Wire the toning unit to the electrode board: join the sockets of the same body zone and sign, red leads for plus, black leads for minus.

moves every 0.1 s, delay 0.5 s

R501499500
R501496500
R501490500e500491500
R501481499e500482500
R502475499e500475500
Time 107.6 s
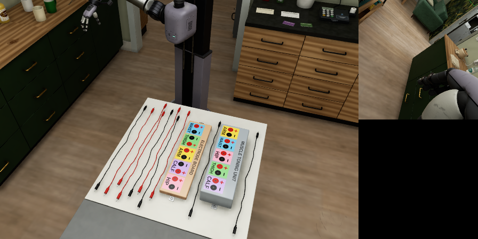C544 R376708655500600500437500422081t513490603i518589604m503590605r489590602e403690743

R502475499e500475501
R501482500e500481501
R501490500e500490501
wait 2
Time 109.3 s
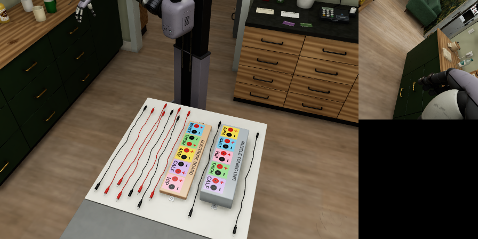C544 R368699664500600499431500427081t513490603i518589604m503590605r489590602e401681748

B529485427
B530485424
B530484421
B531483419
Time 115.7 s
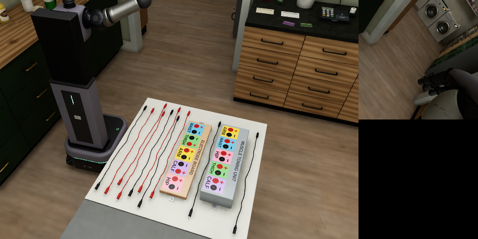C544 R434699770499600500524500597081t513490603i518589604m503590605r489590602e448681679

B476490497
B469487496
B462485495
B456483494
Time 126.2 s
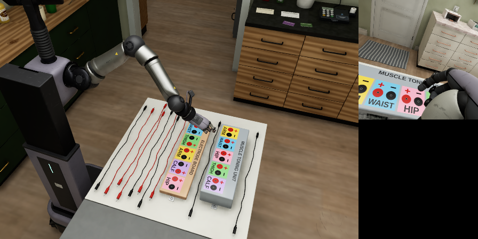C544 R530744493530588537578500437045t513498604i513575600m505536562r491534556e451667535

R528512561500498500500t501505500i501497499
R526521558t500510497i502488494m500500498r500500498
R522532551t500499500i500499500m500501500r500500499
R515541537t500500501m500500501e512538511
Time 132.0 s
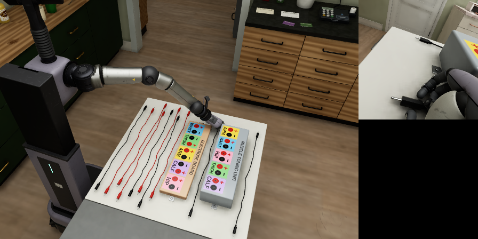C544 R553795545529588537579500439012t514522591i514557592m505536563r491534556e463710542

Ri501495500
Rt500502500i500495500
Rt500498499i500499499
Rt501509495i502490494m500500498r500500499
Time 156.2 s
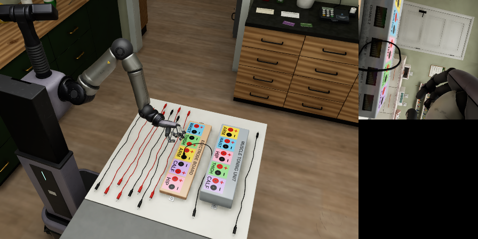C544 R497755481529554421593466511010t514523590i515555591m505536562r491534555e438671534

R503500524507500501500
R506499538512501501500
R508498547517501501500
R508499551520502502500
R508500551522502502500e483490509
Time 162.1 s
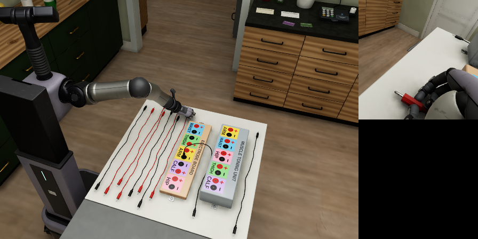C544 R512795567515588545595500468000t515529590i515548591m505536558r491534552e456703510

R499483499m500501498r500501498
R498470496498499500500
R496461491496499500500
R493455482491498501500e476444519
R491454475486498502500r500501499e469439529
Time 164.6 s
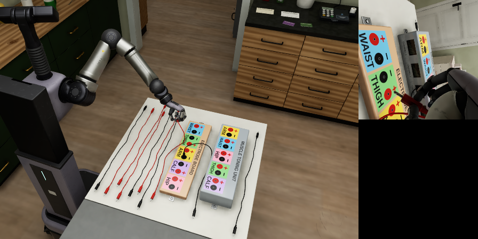C544 R497762517502588452599493491002t515529590i516547592m505538552r491536546e422677565

R528523482482496502500t502515492i502485490e525562517
R522530489485497502500t502516491i503484489e520562514
R514531494t503518489i504483487e514551509
R508526496e510534503
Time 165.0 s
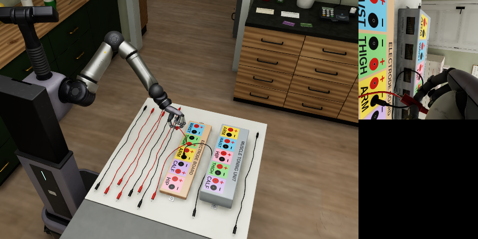C544 R497760503501573432600496497002t515529590i516547592m505538552r491536546e425680565

R504517498498499500500e507518499
Re504507498
R500503500
hold
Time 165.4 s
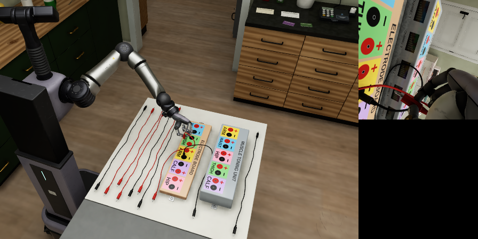C544 R506765495502557418600499502001t515529590i516547592m505538552r491536547e434699570

hold
hold
hold
hold
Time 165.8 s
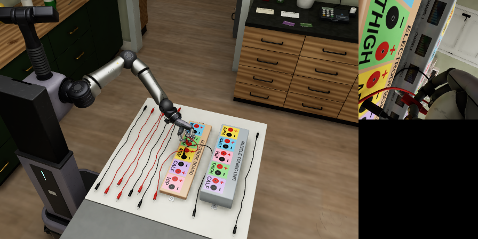C544 R508772494503553415600500503001t515529590i516547592m505538552r491536547e436707571

hold
R499506497
R500513495
R500517494
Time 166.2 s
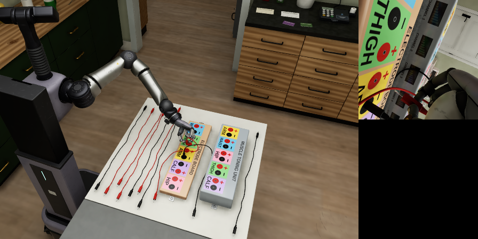C544 R508773494503553415600500503001t515529590i515547592m505538552r491536547e436708571

R500517496
R500513498e505509497
R499510500e502509500
R499506501e501508501
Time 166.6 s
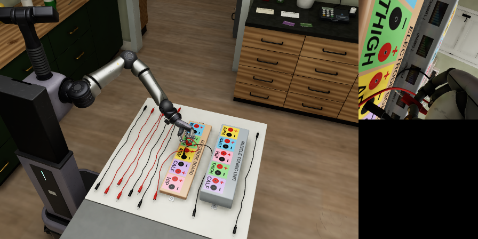C544 R508774494503553415600500503001t515529590i515547592m505538552r491536547e437708570

R499505501
R499504502
R499505502
R499503502
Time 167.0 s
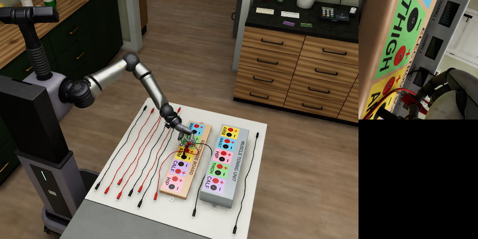C544 R509779493503553415600500503001t515529590i515547592m505538552r491536547e439709568

R499502502
R499501503499500499500
R499500504t502519488i504482485
R498500505498500499500t503521486i505480483
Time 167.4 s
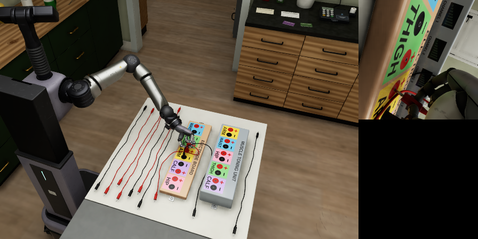C544 R509781493503553415600500503001t515529590i516547592m505538552r491536547e439712569

R498500505498500499500t504523484i506478481
R498500504
hold
R499500502
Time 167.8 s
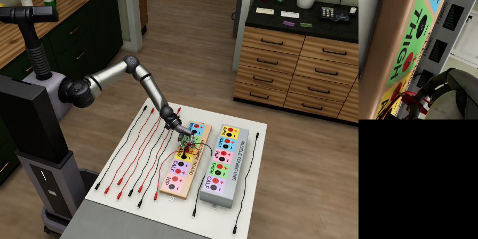C544 R509782494503552415600499503001t515529590i515547592m505538552r491536547e439713569

hold
hold
R499500501
hold
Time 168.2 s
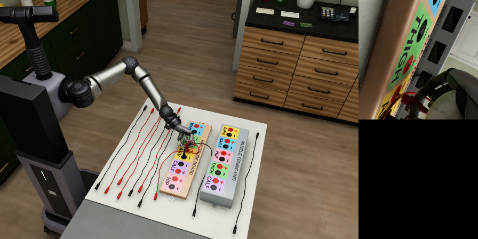C544 R508782495503551414600498503001t515529590i515547592m505538552r491536547e437717572

hold
hold
R499501501500500496500
R499502501500500492500
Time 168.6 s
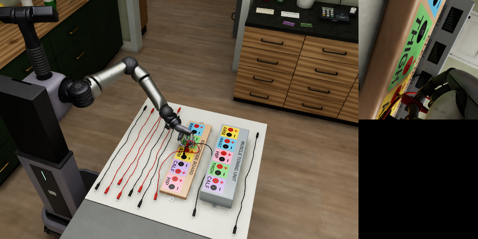C544 R509782495504550414600498503001t515529590i515547592m505538552r491536547e437717572

R498504501500500490500
R498505501501500491500
R499506500501500494500
R499505499501500496500
R498505499500500498500
R498507499
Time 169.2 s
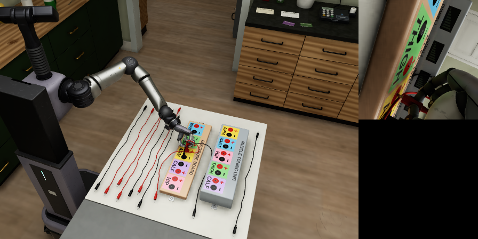C544 R508782495506550414600493503001t515529590i515547592m505538552r491536547e437717572

R498508500
R498508501
R499508501
R501508501
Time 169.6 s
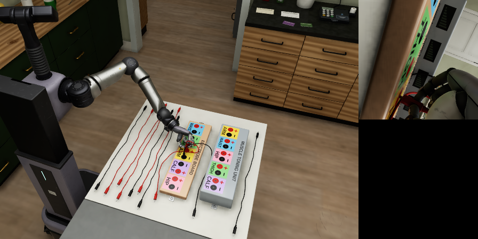C544 R508783495510550414599486503001t514529590i515548592m505538552r491536547e437717571

R501508500
R500508499
hold
R499505500
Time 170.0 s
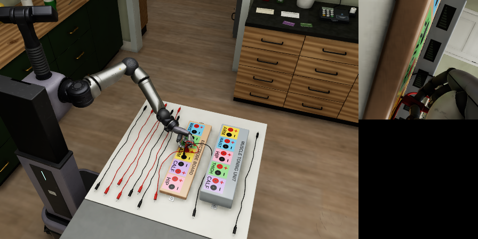C544 R508783495510549414599485503001t513530590i515548592m505538552r491536547e437718571

hold
hold
hold
R499502500t503512494i503486491
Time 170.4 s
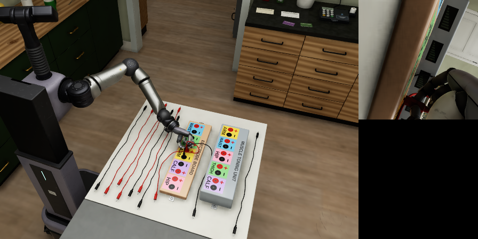C544 R508785495510550414599486503001t512530590i515548592m505538552r491536547e438719571

R499498502t500501500i500499500
R498491506t500498500i500501500
R497481512t501497500i500503500e488489510
R497464515t501496499i500503499e483480513
R496451516t500495500i499506500m500499502r500499502e478472515
R497442514500500499500t501497501i499505500m500498506r500499504
R498441512m500499507r500499504
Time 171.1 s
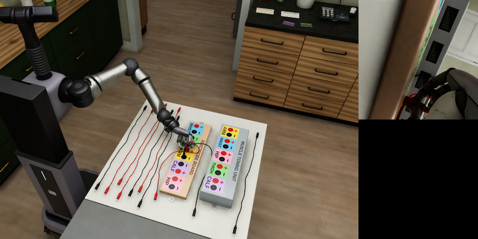C544 R508785495510550414599486503002t512529590i515549593m505538552r491536547e437719571

R498447509m500499506r500499505
R498456507t501500500m500500505r500499504
R498471504r500499503
Rr500500502
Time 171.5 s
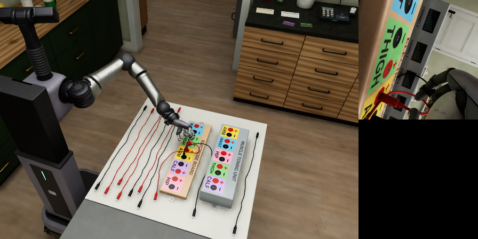C544 R508774500510550414599486503008t513525590i515553592m505538553r491535548e433713575

hold
Rr500500501
hold
hold
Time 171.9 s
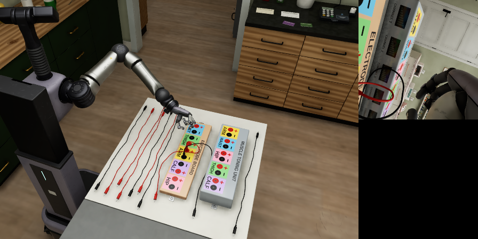C544 R507757503510550414599486503009t514524591i514555592m505536561r491534554e426703577

B497499500
B486494500
B472488500
B459483500
B451480500
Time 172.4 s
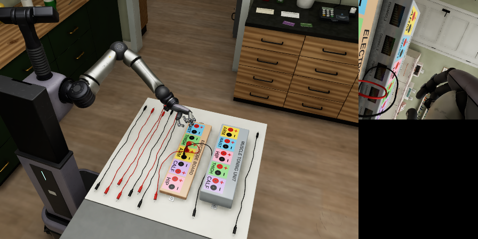C544 R507755503510550414599486503009t514524590i514556592m505536562r491534555e425699577

B447479500
B450480499
B457482499
B468486500
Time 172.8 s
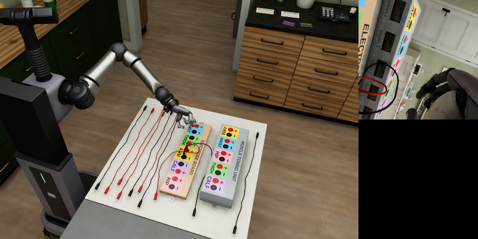C544 R508755499510549414599486503009t514524590i514556592m505536562r491534556e426699570

B481492500
hold
hold
hold
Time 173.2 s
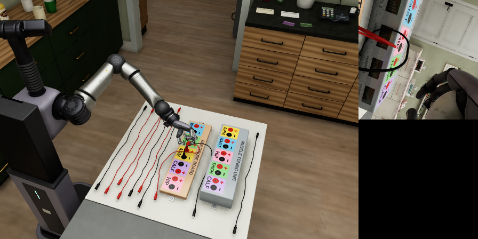C544 R508755473510550414599486503009t514524590i514556592m505536562r491534556e426699547

hold
hold
hold
hold
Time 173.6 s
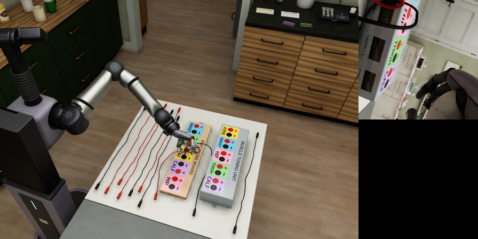C544 R508755462510550414599486503009t514524590i514556592m505536562r491534556e426699536

hold
hold
R499498500e500499498
Re499499497
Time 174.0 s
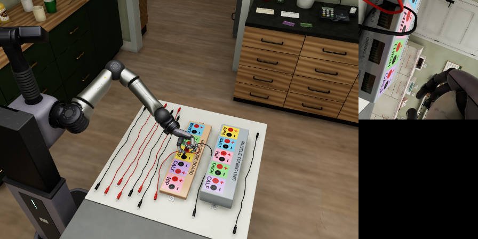C544 R509755463510550414599486503009t514524590i514556592m505536562r491534556e427699537

Re497499495
Re496499493
Re495499491
Re495498489
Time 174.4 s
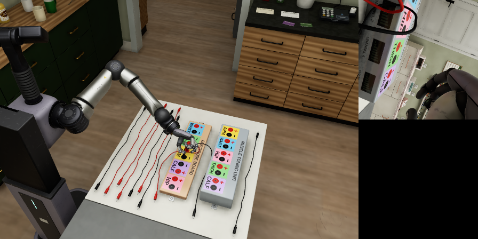C544 R508755463510550414599486503009t514524590i514556592m505536562r491534556e427699537

R499499499e495499489
Re496499490
Re497500492
R499499500
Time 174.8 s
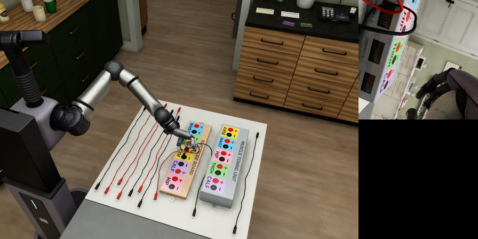C544 R509755464510550414599486503009t514524590i514556592m505536562r491534556e426699536

hold
hold
hold
R490500493502501500500
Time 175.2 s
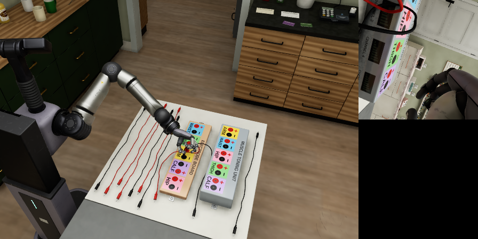C544 R508755463509550414599486503009t514524590i514556592m505536562r491534556e424699532

R481500485504503500500
R469499476507506500500e492502507
R460499469510508501500e492489497
R454499464513510501500e493471482
R452501462515512502500e493458468
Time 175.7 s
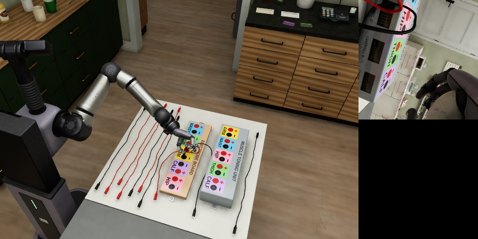C544 R508755463509550414599486503009t514524590i514556592m505536562r491534556e424699531

R452503462516513502500e495455459
R454508463517513502500e496458454
R457517466517513502500e500462448
R462527470516513501500e506468441
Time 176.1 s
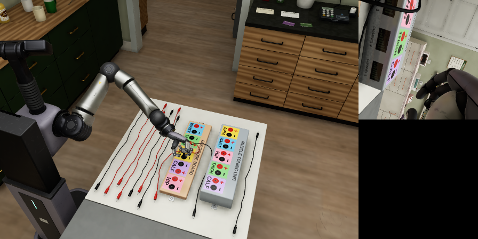C544 R501755457505555417599486497009t514524590i514556592m505536562r491534556e421699533

R470539477515512501500e516478439
R480548485514511501500
R489550493512509501500e531503454
R494548497510507501500e532512468
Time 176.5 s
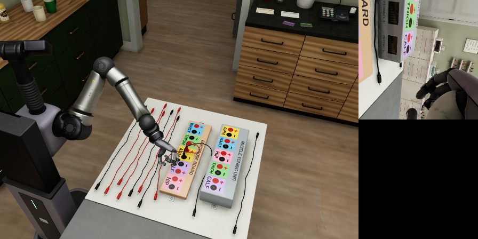C544 R485756445494569428598490482009t514524590i514556592m505536562r491534556e419685521

R497539499506505501500
R498530501e523514485
R499518501e514509491
R499509501e508505495
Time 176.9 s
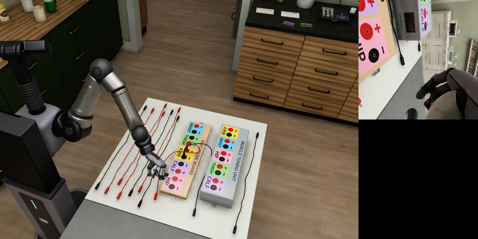C544 R475767437484580443594495467009t514524590i514556592m505536562r491534556e423676502

Re503502498
hold
hold
R499510497
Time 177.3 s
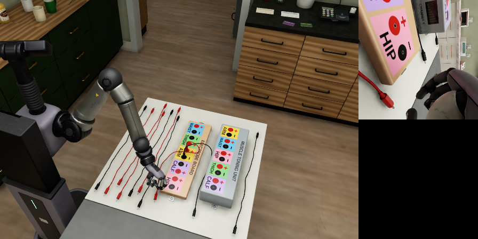C544 R473782436479585451592500460009t514524590i514556592m505536562r491534556e432680493

R499520495500499500500e516511484
R499525494e519516485
R500523496e518516489
R499517498e513513491
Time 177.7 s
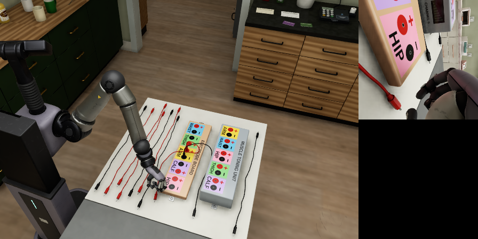C544 R473784436479585451592500460009t514524590i514556592m505536562r491534556e434681492

R499512500e509509492
R499507500e506505495
Re503503497
hold
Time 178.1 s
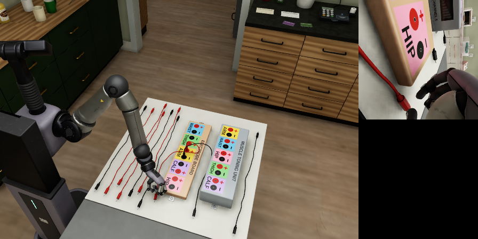C544 R473790435479585451592500461009t514524590i514556592m505536562r491534556e438684488

hold
hold
Rt500504500i501495500
hold
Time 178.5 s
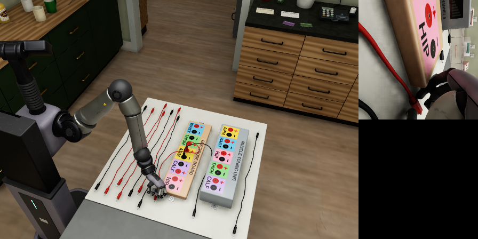C544 R473794435479585451592500461009t514524590i514556592m505536562r491534556e441687485

Rt500504500i501495500
Ri500495500
Rt500499500i500495500
Rt501506496i502491495m500500499r500500499
Rt503516490i504484488m500500497r500500497
Rt503520487i504482486
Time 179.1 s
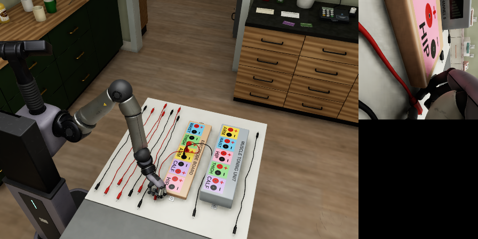C544 R473794434479585451592500461005t514527590i515552592m505536562r491534556e441687485

Rt502516491i503486490m500500497
Rt501511494i502490493m500500497r500500498
Rt500509495i502491494r500500498
Rm500500497r500500498
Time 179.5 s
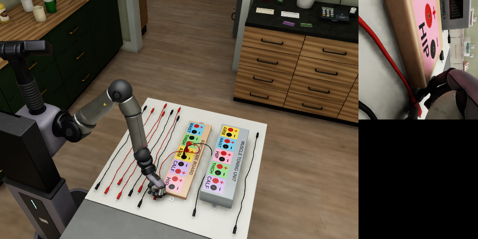C544 R473794435479585451592500461002t514527590i515548592m505536562r491534555e441687485

Rt501511494i501489492r500500498
Rt501510495i501489493m500500498r500500498
R499499500t501508496i501491494m500500498r500501498
R499491500r500501498
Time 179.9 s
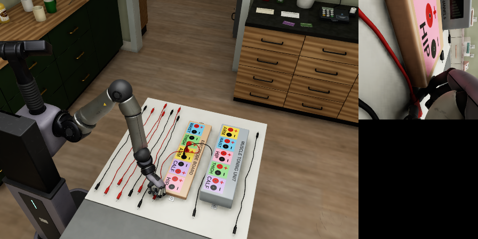C544 R473794435479585451592500461001t515528590i516548591m505537558r491534552e441687485

R500482501m500501498
R501468506501500499500t501510495i499489493r500501499e479482521
R503457512503500498500t502510496i498490493r500501499e469478533
R506448521506500497500t502507497i498491494e461477543
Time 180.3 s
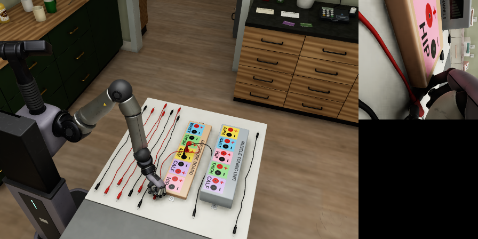C544 R473794435479585451592500461001t515529589i516548591m506537555r491534550e441687485

R508445528510500496500r500501499e457483551
R511445534513500495500e458491556
R513447538515499494500e461500556
R517451540516500493500e468506549
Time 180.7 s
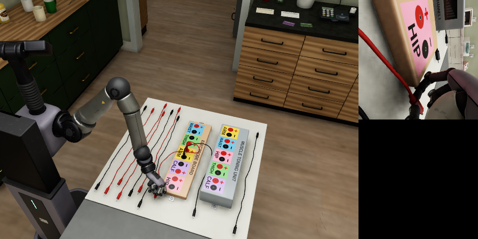C544 R474790435480585451592500461001t514529588i519548591m506537553r491535548e438684488

R522455542517500493500e475508537
R528461541518500492500t501511496i502489494
R532466540518500493500
R537472538519500492500
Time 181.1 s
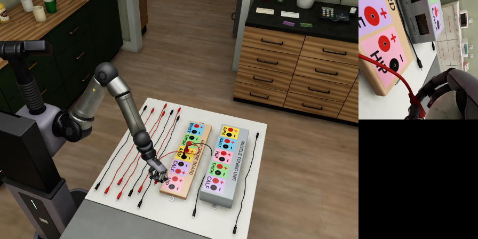C544 R476773443483590460592500461002t515528589i515548591m506538553r491536547e425678503

R540476537519500492500e505498494
R543481536520500491500t502513494i500486491
R544484535520500491500t503515492i501484489
R545487535521500491500t504518490i502482486
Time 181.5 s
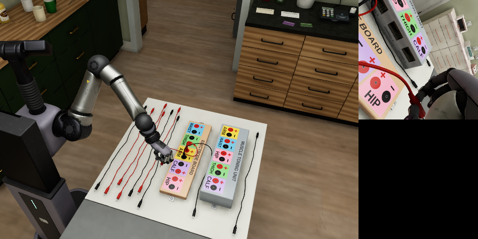C544 R483758456491597477592499461002t515529589i516548591m506538553r491536547e416680516

R545489535521500491500t504520488i503480484
R545491536520500491500t504522486i505479483e520500479
R544493536520500491500t503523484i505478481
R544494537520500491500
